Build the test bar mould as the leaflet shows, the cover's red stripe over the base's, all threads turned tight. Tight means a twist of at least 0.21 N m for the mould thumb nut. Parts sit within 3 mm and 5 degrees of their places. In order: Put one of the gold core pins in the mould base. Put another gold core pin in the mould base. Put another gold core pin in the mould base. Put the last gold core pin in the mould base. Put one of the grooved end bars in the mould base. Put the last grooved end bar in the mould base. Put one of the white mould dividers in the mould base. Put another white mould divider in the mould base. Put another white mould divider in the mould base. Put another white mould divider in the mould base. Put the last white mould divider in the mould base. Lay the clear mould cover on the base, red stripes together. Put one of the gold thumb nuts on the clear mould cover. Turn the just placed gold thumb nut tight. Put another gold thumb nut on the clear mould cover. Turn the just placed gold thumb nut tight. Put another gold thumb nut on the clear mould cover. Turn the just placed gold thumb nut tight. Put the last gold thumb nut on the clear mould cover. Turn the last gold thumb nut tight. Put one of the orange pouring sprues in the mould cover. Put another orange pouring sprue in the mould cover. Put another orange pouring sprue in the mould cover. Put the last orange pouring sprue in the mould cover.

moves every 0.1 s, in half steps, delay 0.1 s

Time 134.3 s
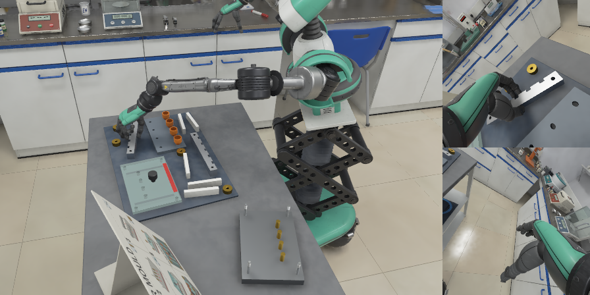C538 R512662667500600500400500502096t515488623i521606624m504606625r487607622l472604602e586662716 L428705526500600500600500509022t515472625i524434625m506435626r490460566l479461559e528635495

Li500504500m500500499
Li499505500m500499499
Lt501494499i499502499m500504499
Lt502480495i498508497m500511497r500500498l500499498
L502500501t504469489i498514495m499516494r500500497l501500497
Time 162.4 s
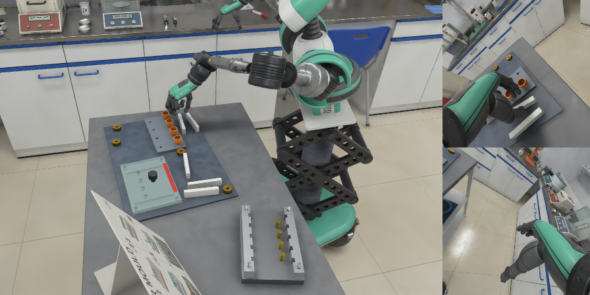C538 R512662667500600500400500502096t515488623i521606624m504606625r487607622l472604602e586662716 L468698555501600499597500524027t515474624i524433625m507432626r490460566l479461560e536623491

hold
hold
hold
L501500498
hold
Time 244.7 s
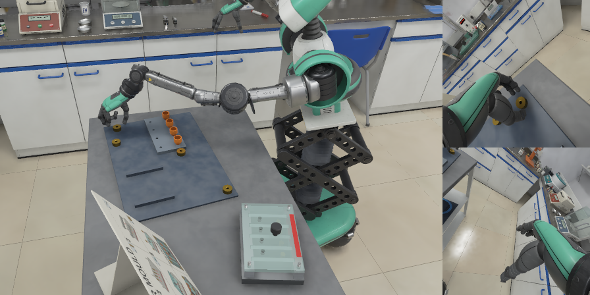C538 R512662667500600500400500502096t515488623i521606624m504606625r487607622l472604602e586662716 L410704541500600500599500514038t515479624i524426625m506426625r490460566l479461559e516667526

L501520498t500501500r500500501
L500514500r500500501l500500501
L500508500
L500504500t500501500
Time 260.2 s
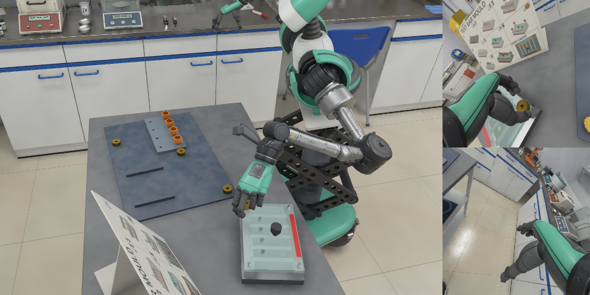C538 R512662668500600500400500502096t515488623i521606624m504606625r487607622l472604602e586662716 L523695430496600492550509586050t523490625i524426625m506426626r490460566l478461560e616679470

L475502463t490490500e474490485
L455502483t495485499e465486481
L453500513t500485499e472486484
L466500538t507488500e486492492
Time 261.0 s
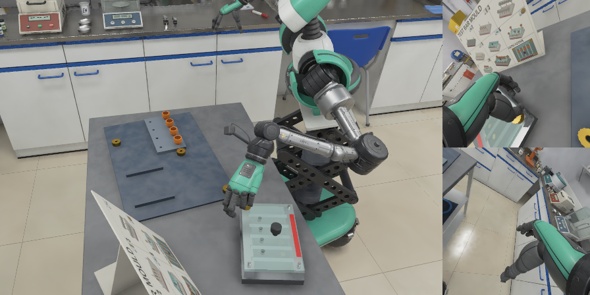C538 R512662667501600500400501502096t515488623i521606624m504606625r487607622l472604602e586662716 L517695432496600492550509586028t518468623i524426625m506426626r490460566l478461560e612676468

L538502488t497514502
L532504477t492512501
L534504486t489507500e517518516
L534504506501502498500e524518519
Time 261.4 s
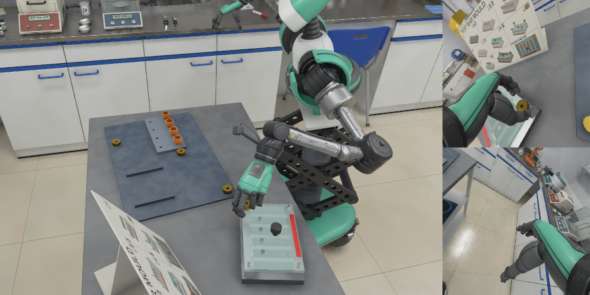C538 R512662667500600500400500502096t515488623i521606624m504606625r487607622l472604602e586662716 L525695430496600492550509586047t519488625i524426625m506426626r490460566l478461560e617679471

L515502520503508497500t493496499e513508510
L494502519509516495500t495495500e497496497
L480502515511520494500t500495500e485494489
L482502512509518493500
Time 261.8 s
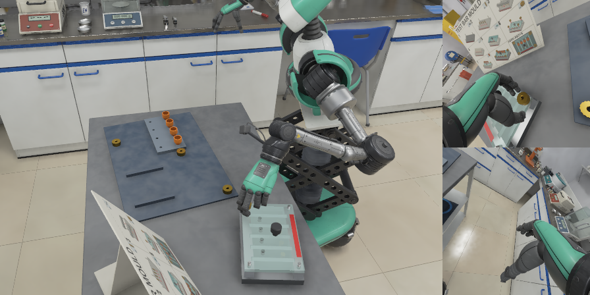C538 R513662667500600500400500502096t515488623i521606624m504606625r487607622l472604602e586662716 L526695434498600496556504583043t512483624i524426625m506426626r490460566l478461560e619680472

L488502508506512496500
Lt501499500
L499500502
Lm501499500
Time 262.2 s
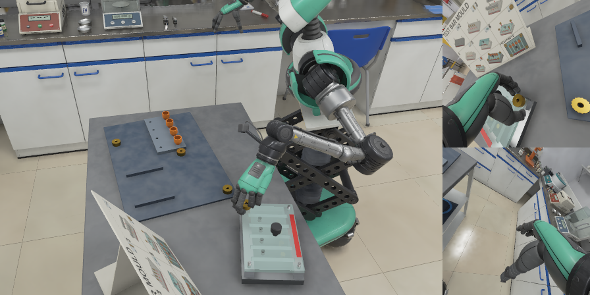C538 R513662667500600500400500502096t515488623i521606624m504606625r487607622l472604602e586662716 L524696435500600500562500579040t515481624i524426625m506426626r490460566l478461560e617679471

hold
hold
L503498488497492503500
L503498477491484505500
L504496471489480506500
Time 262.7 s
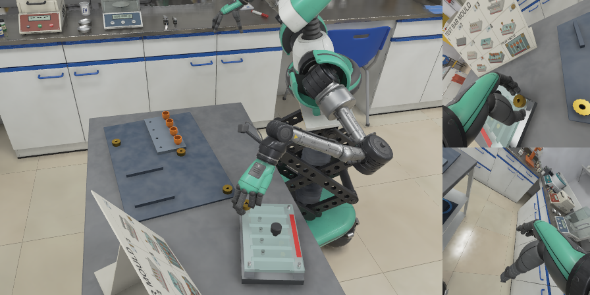C538 R512662667500600500400500502096t515488623i521606624m504606625r487607622l472604602e586662716 L524696433498600497557503582040t515481624i524426625m507425625r490460566l478461560e617679471

L502496470491482507500
L500498459494488504500
L493500451e484496491
L469500461t501493500e468490482
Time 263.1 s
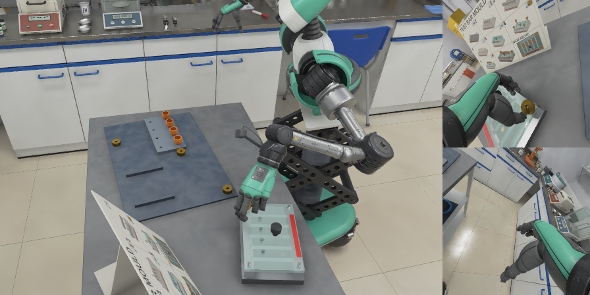C538 R513662667500600500400500502096t515488623i521606624m504606625r487607622l472604602e586662716 L524695425496600493550508586044t514484624i524426625m507425625r490460566l478461560e616678470

L447500486t502494500
L447500521
L466498544t501500500
L497498553t500501500
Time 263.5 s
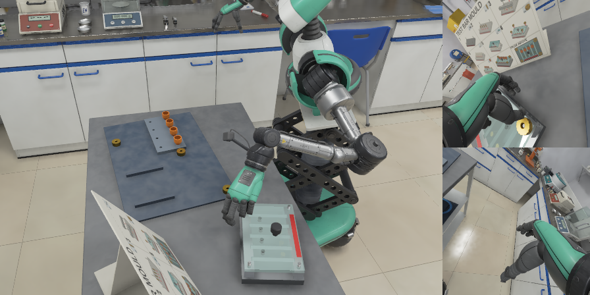C538 R512662667500600500400500502096t515488623i521606624m504606625r487607622l472604602e586662716 L515695427496600493550508586038t515478624i524426625m507425625r490460566l478461560e610675466

L522498544t500502500e522518514
L540500524
L543500501t499502500
L538502483
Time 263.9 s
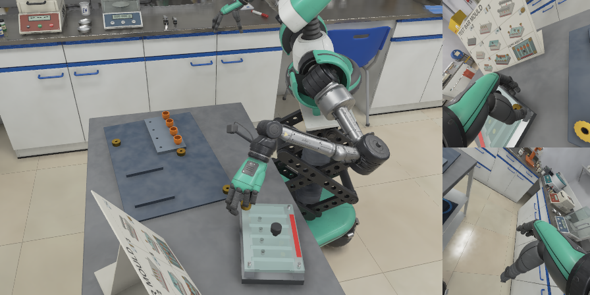C538 R512662667500600500400500502096t515488623i521606624m504606625r487607622l472604602e586662716 L520695433496600492550509586040t520480625i524426625m507425625r490460566l478461560e615678469

L529500467t494501500
L514502452t494498499
L498502445t494494499e485500494
L470500459t497491499e470490483
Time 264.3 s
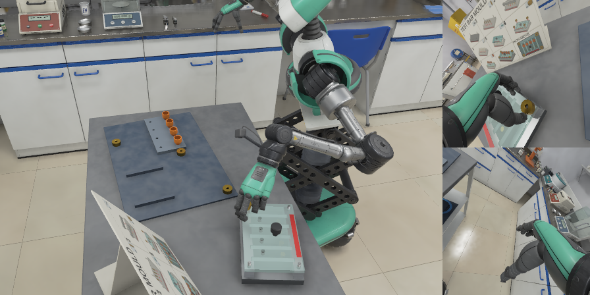C538 R513662667500600500400500502096t515488623i521606624m504606625r487607622l472604602e586662716 L524695425496600493550508586044t513484624i524426625m507425625r490460566l478461560e616678470

L450500485t499494500e462480477
L447500521t502498500e469480480
L466498544t504500500e484490491
L495500552t503502500e507504503
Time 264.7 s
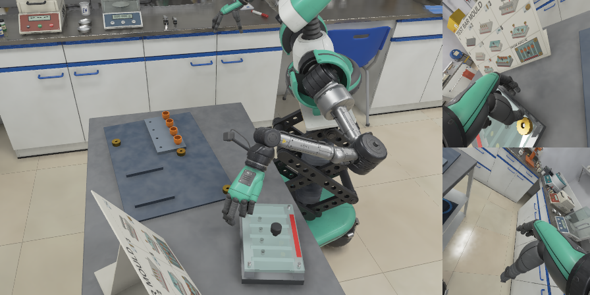C538 R512662667500600500400500502096t515488623i521606624m504606625r487607622l472604602e586662716 L515695426496600493550508586037t513478624i524426625m507425625r490460566l478461560e610675467

L522498546e527514514
L540500524e531522520
L543498501t499502501e533518520
L537500481t498502501
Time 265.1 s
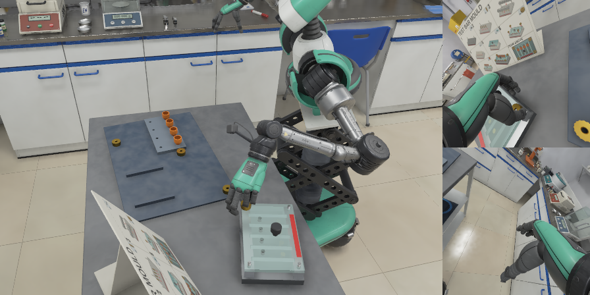C538 R512662667500600500400500502096t515488623i521606624m504606625r487607622l472604602e586662716 L521695433496600492550509586040t519481624i524426625m507425625r490460566l478461560e615678470

L531502474t495501500
L532502486t493497500
L530502506500502500500t493494499
L512502518503508497500t496495499
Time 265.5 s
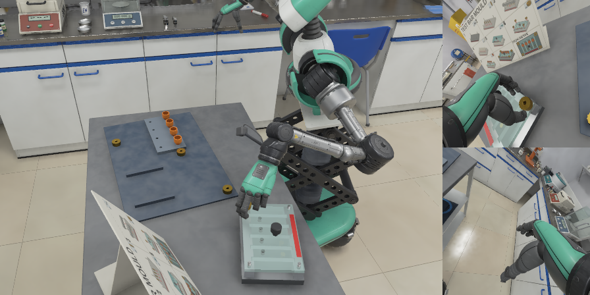C538 R512662667500600500400500502096t515488623i521606624m504606625r487607622l472604602e586662716 L527695431496600493550509586041t514481625i524426625m507425625r490460566l478461560e619680472

L492502518507516494500t498498499
L481502514509520493500t500499500
L482504512511518494500t502501500e481498489
L488502508508512497500t503502500
